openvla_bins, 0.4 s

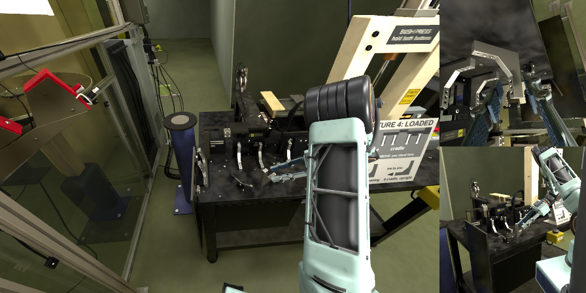R 228 108 686, -77 33 55, -16 73 -67, 38. Base. Camera 611, 0 -76 -65

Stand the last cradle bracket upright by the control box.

129 122 141 124 104 77 69 128 128 128
